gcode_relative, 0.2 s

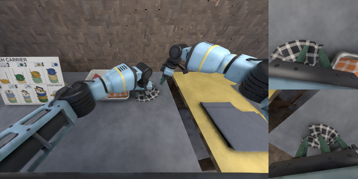R 663 -188 911, 7 17 -98, -94 35 0, 35. L 587 -47 837, 3 -1 -100, 0 100 -1, 36. Base. Head 0 46. Camera 197 0 1305, 70 0 -72, 0 -100 0

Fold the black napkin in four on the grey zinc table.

T2 G91 G1 X-2.6 Y3.0 Z-5.4 A0.0 B0.9 C-0.1 S33.3
